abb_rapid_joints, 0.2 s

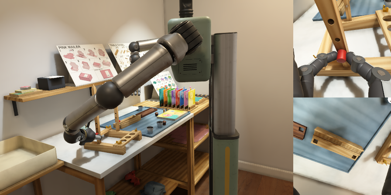R joints 110 84 -115 119 -84 -1 32, 384 -446 244, 0 0 -100, -5 100 0, 126, tips 0 -99 128, 23 96 135, 0 98 131, -23 98 132. L joints 56 26 -89 56 -34 48 99, 553 -10 101, -12 -92 -36, -93 24 -29, 11, tips 0 14 145, 23 -87 142, 0 -14 146, -23 -89 140. Torso joints 861. Base. Camera 109 1160 560, 13 -97 -21, -99 -12 -6
T_ROB_R: MoveAbsJ [109.6,84.3,-114.9,119.4,-84.3,-1.2,32.0], vmax, fine, tool0;
T_ROB_R: g_MoveTo 126.1;
T_ROB_R: Set_thumb [0.0,-99.0,128.1];
T_ROB_R: Set_index [23.0,95.5,135.3];
T_ROB_R: Set_middle [0.0,98.1,131.4];
T_ROB_R: Set_ring [-23.0,97.9,131.8];
T_ROB_L: MoveAbsJ [56.2,25.6,-89.4,56.5,-34.2,47.6,98.9], vmax, fine, tool0;
T_ROB_L: g_MoveTo 10.6;
T_ROB_L: Set_thumb [0.0,14.1,144.7];
T_ROB_L: Set_index [23.0,-86.5,141.6];
T_ROB_L: Set_middle [0.0,-14.2,146.1];
T_ROB_L: Set_ring [-23.0,-88.8,140.2];
Set_torso [861.2];
Set_base [0.0,0.0,0.0];

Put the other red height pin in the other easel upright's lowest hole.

T_ROB_R: MoveAbsJ [120.2,81.5,-124.4,116.9,-84.0,1.4,21.4], vmax, fine, tool0;
T_ROB_R: Set_thumb [0.0,-87.5,137.6];
T_ROB_R: Set_index [23.0,89.1,137.1];
T_ROB_R: Set_middle [0.0,87.2,138.4];
T_ROB_R: Set_ring [-23.0,87.4,138.3];
T_ROB_L: MoveAbsJ [56.4,26.1,-89.0,57.6,-34.5,47.1,99.3], vmax, fine, tool0;
T_ROB_L: g_MoveTo 11.6;
T_ROB_L: Set_thumb [0.0,14.5,144.3];
T_ROB_L: Set_index [23.0,-87.5,141.7];
T_ROB_L: Set_middle [0.0,-14.1,146.4];
T_ROB_L: Set_ring [-23.0,-88.2,140.9];
Set_torso [855.7];
